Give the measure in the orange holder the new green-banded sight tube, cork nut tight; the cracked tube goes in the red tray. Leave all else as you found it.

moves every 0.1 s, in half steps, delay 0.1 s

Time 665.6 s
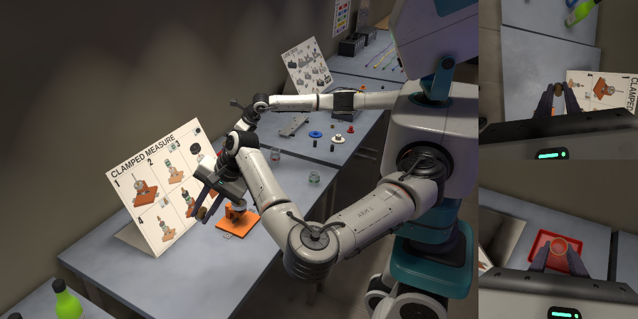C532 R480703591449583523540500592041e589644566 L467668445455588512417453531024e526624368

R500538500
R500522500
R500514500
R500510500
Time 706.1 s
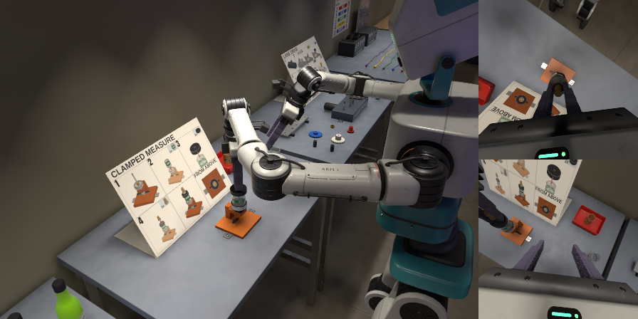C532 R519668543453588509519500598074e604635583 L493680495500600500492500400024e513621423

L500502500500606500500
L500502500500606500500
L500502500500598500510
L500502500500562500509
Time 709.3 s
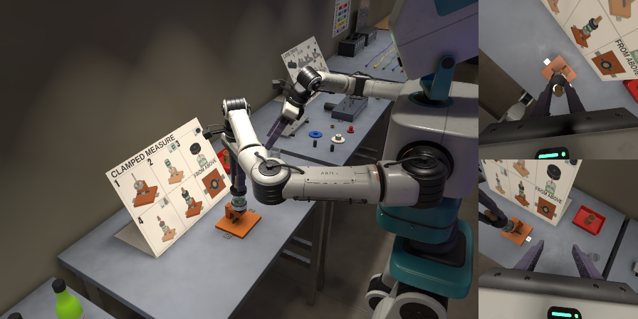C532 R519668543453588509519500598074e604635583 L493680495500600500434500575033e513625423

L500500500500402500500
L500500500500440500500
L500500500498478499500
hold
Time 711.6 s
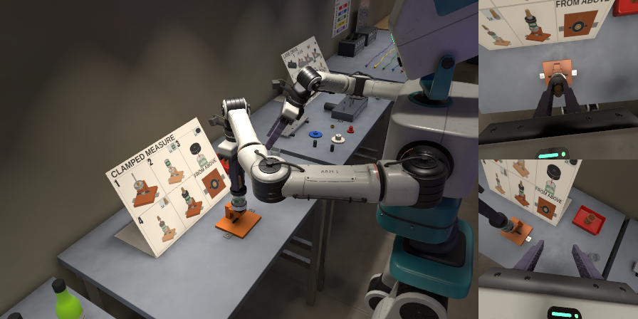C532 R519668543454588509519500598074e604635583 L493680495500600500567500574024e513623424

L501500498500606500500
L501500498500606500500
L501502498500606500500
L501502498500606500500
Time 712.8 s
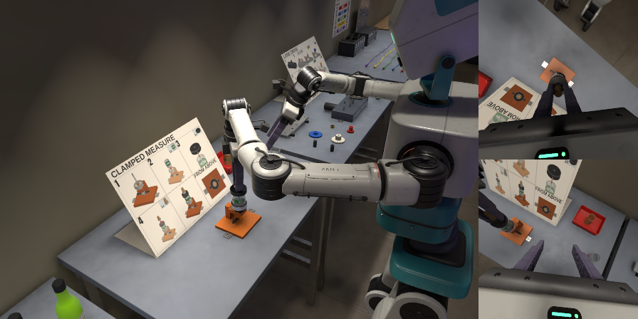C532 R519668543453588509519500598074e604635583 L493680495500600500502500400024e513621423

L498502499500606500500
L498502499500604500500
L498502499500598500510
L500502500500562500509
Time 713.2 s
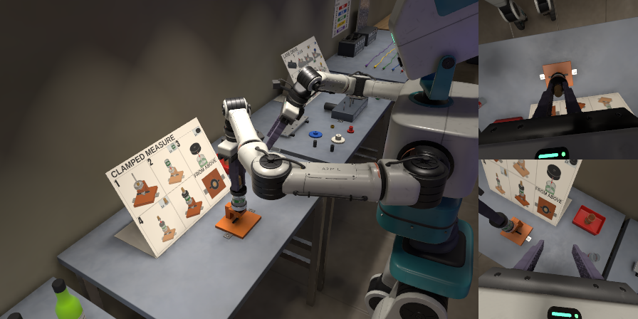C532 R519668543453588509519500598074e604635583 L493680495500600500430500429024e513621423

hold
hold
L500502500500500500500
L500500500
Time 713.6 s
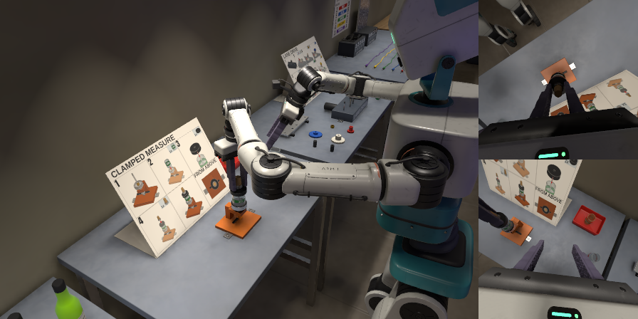C532 R519668543454588509519500598074e604635583 L493680495500600500418500443033e513621423

L500498500500492500500
L500498500500456500500
L500500500500416500500
L500500500500398500500
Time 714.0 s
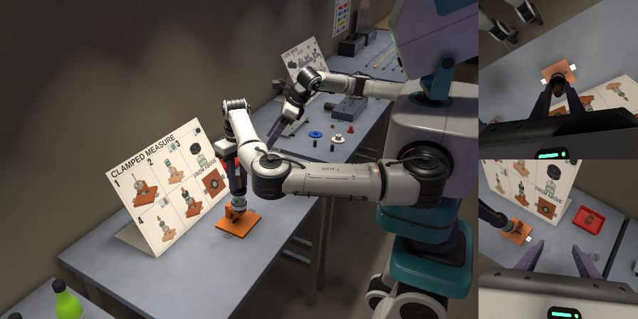C532 R519668543453588509519500598074e604635583 L493680495500600500433500425033e513621423

L500500500500396500500
L500500500500394500500
L502500501500394500500
L500500500500396500500
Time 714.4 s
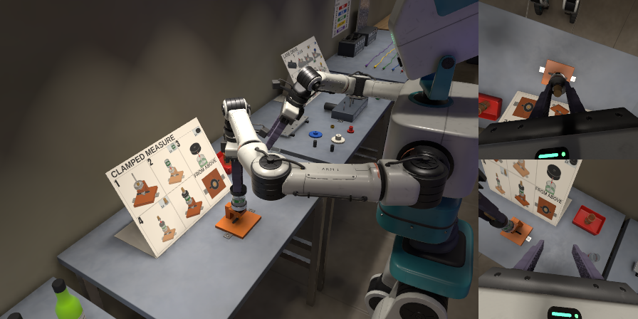C532 R519668543453588509519500598074e604635583 L493680495500600500507500400033e513621423

L500500500500396500500
L500500500502394501500
L500500500502394501500
L500500500500394500500
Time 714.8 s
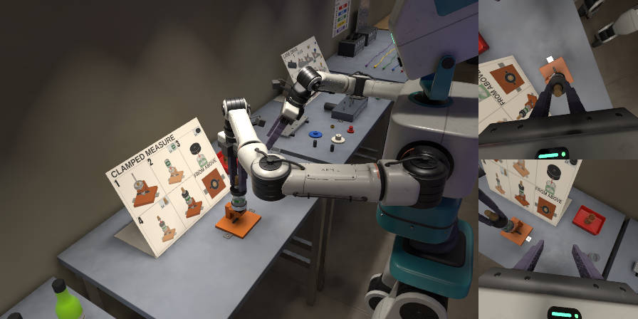C532 R519668543453588509519500598074e604635583 L493680495500600500576500435033e513622423

L500500500500396500500
L499500502500396500500
L500500500500394500500
L500500500500394500500
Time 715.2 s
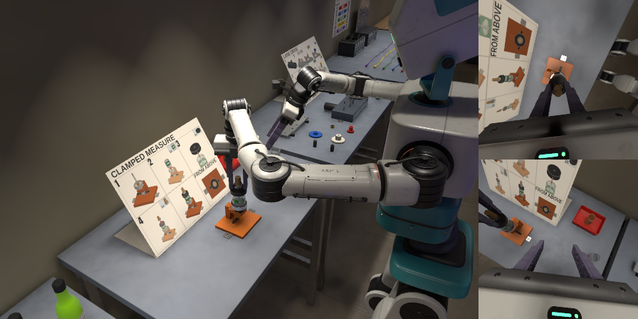C532 R519668543453588509519500598074e604635583 L493680495500600500600500509033e513623423

L500500500500396500500
L500500500500396500500
L500502500500394500500
L500500500500394500500
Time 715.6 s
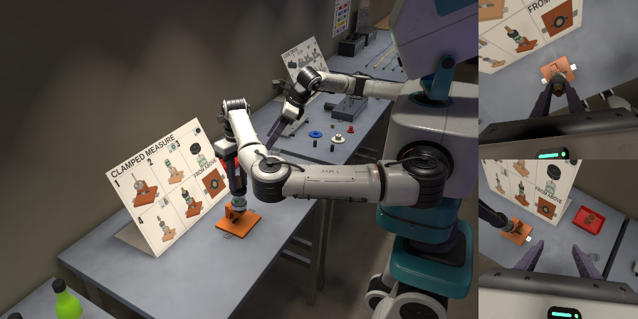C532 R519668543453588509519500598074e604635583 L493680495500600500563500578033e513624424

L500500500500396500500
L500500500500396500500
L500500500500394500500
L500500500500394500500
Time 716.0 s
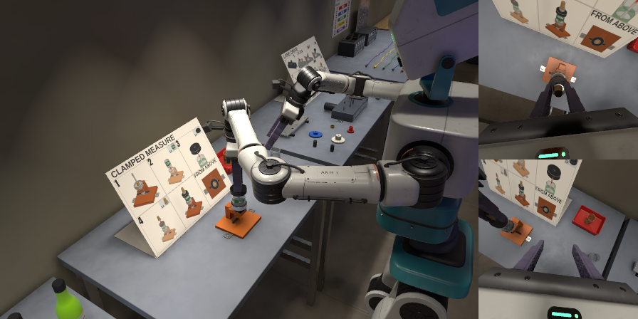C532 R519668543453588509519500598074e604635583 L493680495500600500488500599033e513625423

L500500500500396500500
L500500500500396500500
L500500500500402500500
L500500500498438499500
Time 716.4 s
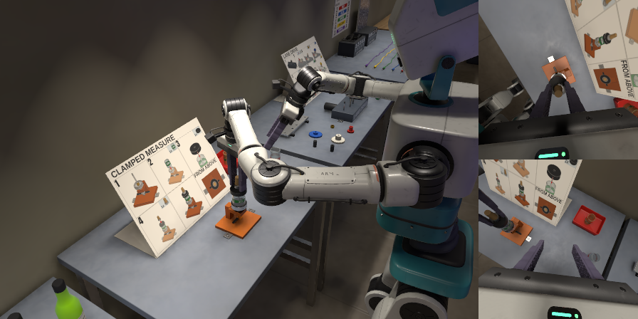C532 R519668543453588509519500598074e604635583 L493680495500600501421500562033e513626423

hold
L500500500500498500500
L500500500500500500466
hold
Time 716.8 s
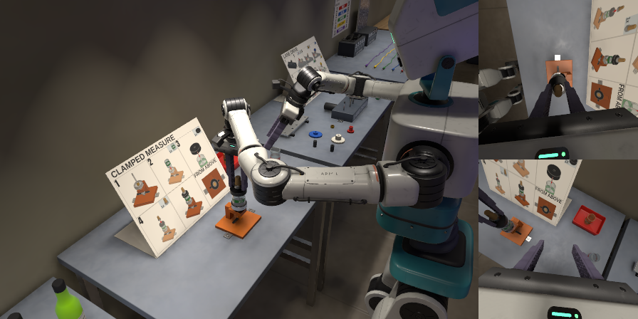C532 R519668543453588509519500598074e604635583 L493680495500600500411500546033e513626424

hold
hold
hold
hold
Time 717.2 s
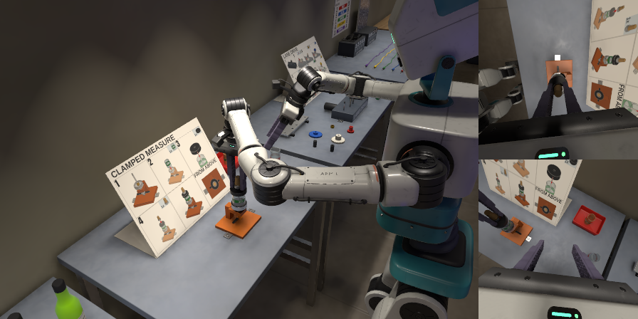C532 R519668543453588509519500598074e604635583 L493680495500600500411500546024e513626424

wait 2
L501500498500544500500
L501500498500588500500
L501500498500604500500
L500500500502606501500
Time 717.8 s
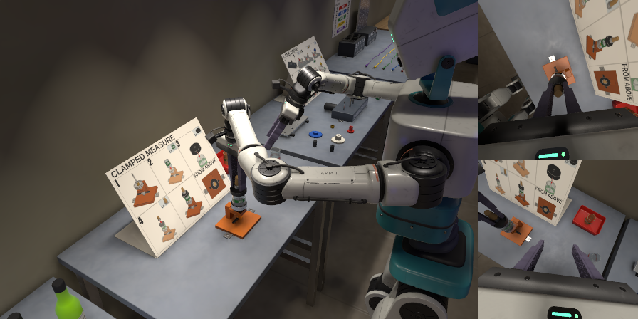C532 R519668543454588509519500598074e604635583 L493680495500600500446500584024e513625424

L500500500502606501500
L501500498500606500500
L501500498500606500500
L501500498500600500500
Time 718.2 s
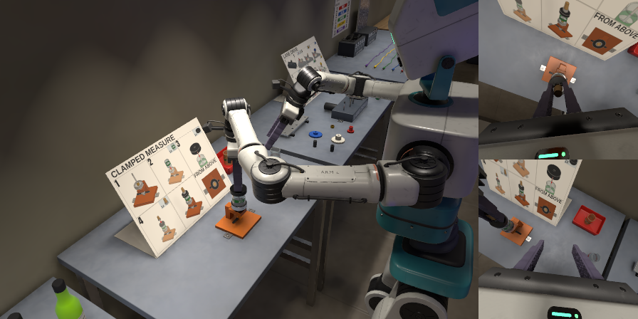C532 R519668543454588509519500598074e604635583 L493680495500600500523500597024e513624424

L501500498500576500500
L501500498500550500500
L501500498500536500500
L501500498500534500500
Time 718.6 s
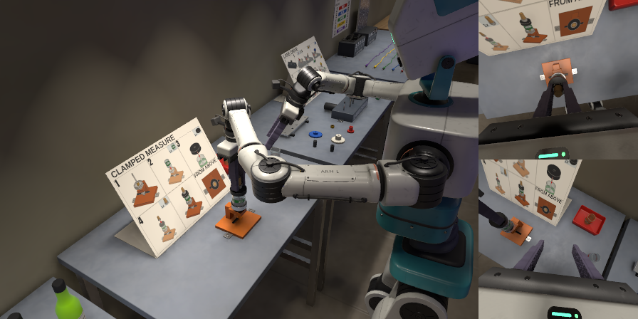C532 R519668543454588509519500598074e604635583 L493680495500600500563500578024e513623424

L501500498500534500500
L501500498500534500500
L501500498500536500500
L501500498500536500500
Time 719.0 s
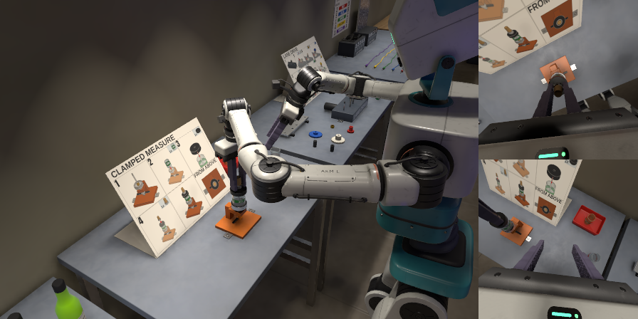C532 R519668543454588509519500598074e604635583 L493680495500600500584500555024e513623424

L501500498500534500500
L501500498500534500500
L501500498500534500500
L501500498500534500500
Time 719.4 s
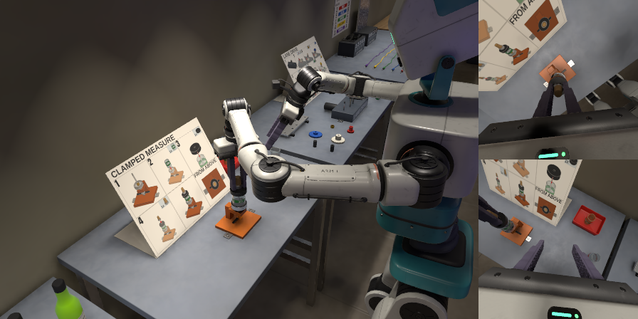C532 R519668543454588509519500598074e604635583 L493680495500600500594500535024e513623423

L501500498500534500500
L500500500500488500500
hold
hold
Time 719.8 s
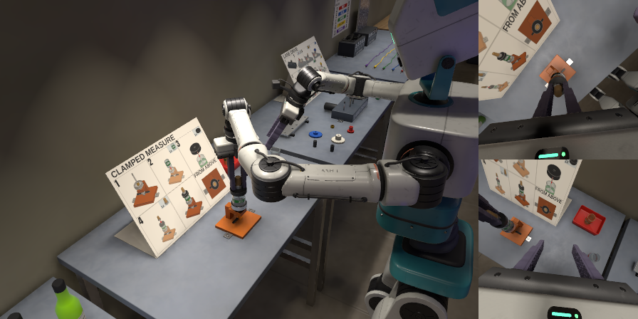C532 R519668543453588509519500598074e604635583 L493680495500600500594500533024e513623424

hold
hold
L500500500500544500500
L500500500500590500500
L500500500500608500500
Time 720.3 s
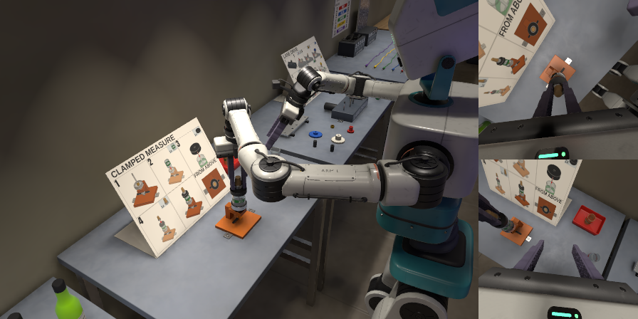C532 R519668543453588509519500598074e604635583 L493680495500600500600500501024e513623423

L500500500500608500500
L500500500500608500500
L500500500500608500500
L500500500500608500500
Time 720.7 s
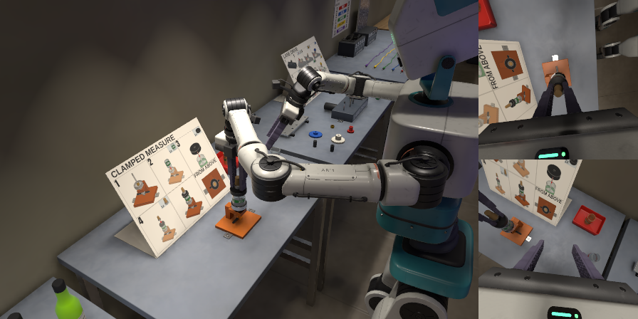C532 R519668543453588509519500598074e604635583 L493680495500600500569500427024e513622423

L500500500500608500500
L500500500500608500500
L500500500500608500500
L500500500499608502500
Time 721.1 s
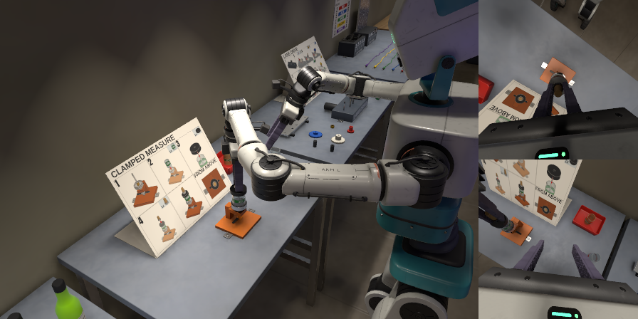C532 R519668543453588509519500598074e604635583 L493680495500600500494500400024e513621423

L500500500499608502500
L500500500498610499500
L500500500498604499500
L500500500500564500500
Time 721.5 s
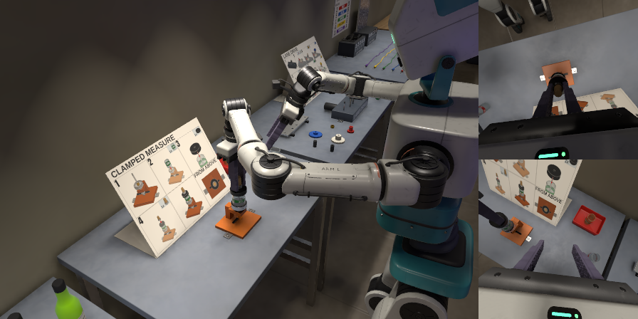C532 R519668543453588509519500598074e604635583 L493680495500600500425500434025e513621423

L500500500500526500500
L500500500500500500500
L500500500500494500500
hold
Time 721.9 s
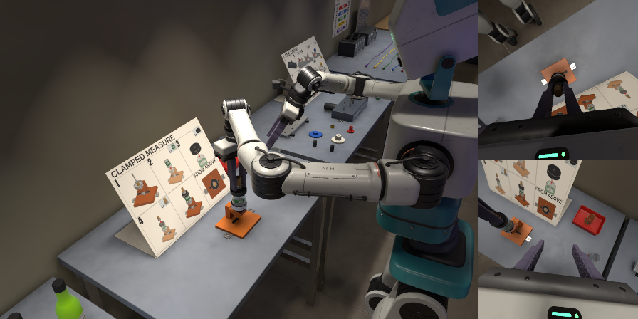C532 R519668543453588509519500598074e604635583 L493680495500600500420500440024e513621423

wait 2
L500500500500498500521
hold
L500500500500500500500
hold
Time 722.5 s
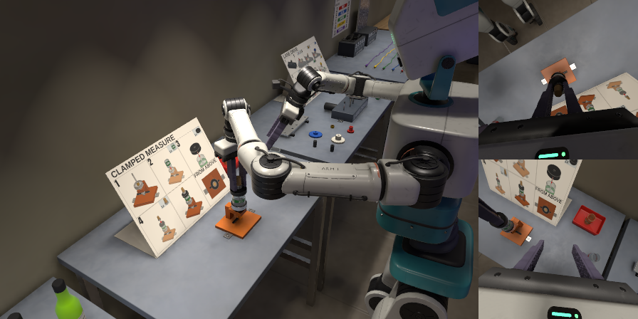C532 R519668543453588509519500598074e604635583 L493680495500600500421500439045e513621423

hold
hold
L500482500500500500535
L500462500
L500450500
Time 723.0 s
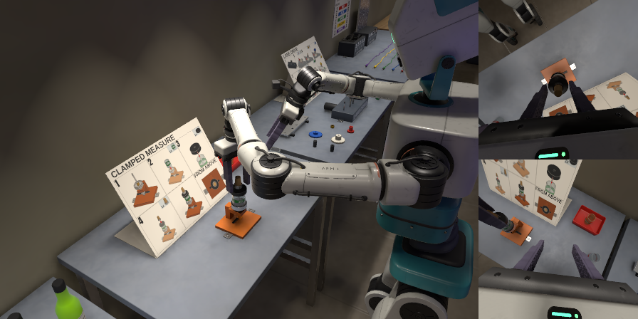C532 R519668543454588509519500598074e604635583 L493678495500600500421500439077e513619423

L500448500502498501500
L497450494504486505500
L490454485509474509500
L480466469512468511500
